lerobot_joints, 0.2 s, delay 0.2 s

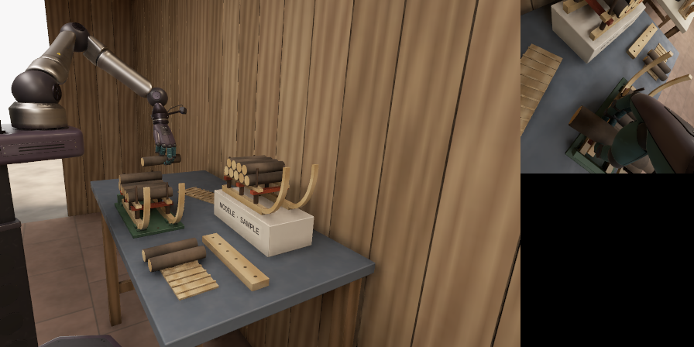R joints -46 57 -62 112 -133 -47 -117, 462 -34 198, 6 36 -93, -18 -91 -37, 30, tips 15 24 125, 24 69 126, 7 69 126, -10 42 56, -22 42 51. Torso joints 847. Base. Camera -265 -1095 465, 76 60 -24, 63 -77 4
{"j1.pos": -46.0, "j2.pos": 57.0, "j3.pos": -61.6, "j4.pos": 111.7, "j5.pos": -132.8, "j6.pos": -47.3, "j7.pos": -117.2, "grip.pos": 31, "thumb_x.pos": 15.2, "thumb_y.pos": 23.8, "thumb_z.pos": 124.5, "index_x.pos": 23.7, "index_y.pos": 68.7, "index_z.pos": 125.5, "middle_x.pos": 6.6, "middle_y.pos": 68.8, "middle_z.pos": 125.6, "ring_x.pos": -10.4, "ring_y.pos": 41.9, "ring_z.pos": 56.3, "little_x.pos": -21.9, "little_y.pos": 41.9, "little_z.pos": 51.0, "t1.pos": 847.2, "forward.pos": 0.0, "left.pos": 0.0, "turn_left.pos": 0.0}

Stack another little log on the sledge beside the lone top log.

{"j1.pos": -38.0, "j2.pos": 48.0, "j3.pos": -58.1, "j4.pos": 127.4, "j5.pos": -126.6, "j6.pos": -38.1, "j7.pos": -131.2, "grip.pos": 16, "thumb_x.pos": 17.2, "thumb_y.pos": 47.1, "thumb_z.pos": 117.9, "index_x.pos": 22.8, "index_y.pos": 56.4, "index_z.pos": 122.5, "middle_x.pos": 5.5, "middle_y.pos": 56.5, "middle_z.pos": 121.4, "ring_x.pos": -10.7, "ring_y.pos": 42.2, "ring_z.pos": 56.2, "little_x.pos": -21.5, "little_y.pos": 41.9, "little_z.pos": 50.8, "t1.pos": 847.1, "forward.pos": 0.0, "left.pos": 0.0, "turn_left.pos": 0.0}
